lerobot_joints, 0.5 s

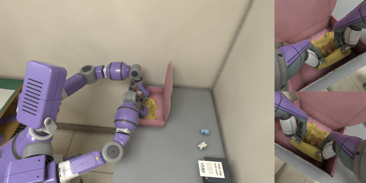R joints 122 -2 -72 65 61 -91 84, 607 127 40, -26 29 -92, 90 -26 -34, 0, tips 17 43 123, 22 60 126, 4 56 125, -13 52 122. L joints 128 38 -82 61 97 -81 2, 644 217 42, -39 -4 -92, -85 41 34, 0, tips 19 -43 123, 21 -58 127, 4 -56 125, -13 -51 121. Torso joints 242. Base. Camera 416 -528 1002, 19 64 -74, 96 -27 1
{"right_j1.pos": 121.7, "right_j2.pos": -1.8, "right_j3.pos": -71.6, "right_j4.pos": 64.6, "right_j5.pos": 61.0, "right_j6.pos": -91.2, "right_j7.pos": 83.6, "right_grip.pos": 0, "right_thumb_x.pos": 17.0, "right_thumb_y.pos": 43.4, "right_thumb_z.pos": 122.7, "right_index_x.pos": 21.8, "right_index_y.pos": 59.6, "right_index_z.pos": 126.3, "right_middle_x.pos": 4.1, "right_middle_y.pos": 56.5, "right_middle_z.pos": 125.1, "right_ring_x.pos": -12.8, "right_ring_y.pos": 52.4, "right_ring_z.pos": 121.8, "left_j1.pos": 128.1, "left_j2.pos": 38.2, "left_j3.pos": -81.9, "left_j4.pos": 60.8, "left_j5.pos": 96.9, "left_j6.pos": -80.8, "left_j7.pos": 2.0, "left_grip.pos": 0, "left_thumb_x.pos": 18.6, "left_thumb_y.pos": -43.0, "left_thumb_z.pos": 123.0, "left_index_x.pos": 21.4, "left_index_y.pos": -58.1, "left_index_z.pos": 126.8, "left_middle_x.pos": 4.4, "left_middle_y.pos": -55.7, "left_middle_z.pos": 125.5, "left_ring_x.pos": -12.5, "left_ring_y.pos": -50.9, "left_ring_z.pos": 121.4, "t1.pos": 242.4, "forward.pos": 0.0, "left.pos": 0.0, "turn_left.pos": 0.0}

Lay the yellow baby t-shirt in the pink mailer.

{"right_j1.pos": 121.8, "right_j2.pos": -1.8, "right_j3.pos": -71.5, "right_j4.pos": 64.4, "right_j5.pos": 61.1, "right_j6.pos": -91.2, "right_j7.pos": 83.4, "right_grip.pos": 11, "right_thumb_x.pos": 13.9, "right_thumb_y.pos": 32.4, "right_thumb_z.pos": 124.7, "right_index_x.pos": 20.3, "right_index_y.pos": 57.3, "right_index_z.pos": 124.7, "right_middle_x.pos": 4.1, "right_middle_y.pos": 58.3, "right_middle_z.pos": 125.1, "right_ring_x.pos": -12.8, "right_ring_y.pos": 58.2, "right_ring_z.pos": 121.8, "left_j1.pos": 128.2, "left_j2.pos": 38.1, "left_j3.pos": -81.8, "left_j4.pos": 60.5, "left_j5.pos": 96.9, "left_j6.pos": -80.9, "left_j7.pos": 1.9, "left_grip.pos": 12, "left_thumb_x.pos": 13.9, "left_thumb_y.pos": -33.2, "left_thumb_z.pos": 124.7, "left_index_x.pos": 21.1, "left_index_y.pos": -57.2, "left_index_z.pos": 124.9, "left_middle_x.pos": 3.9, "left_middle_y.pos": -58.3, "left_middle_z.pos": 125.0, "left_ring_x.pos": -12.5, "left_ring_y.pos": -58.5, "left_ring_z.pos": 121.3, "t1.pos": 242.4, "forward.pos": 0.1, "left.pos": -0.1, "turn_left.pos": 0.0}
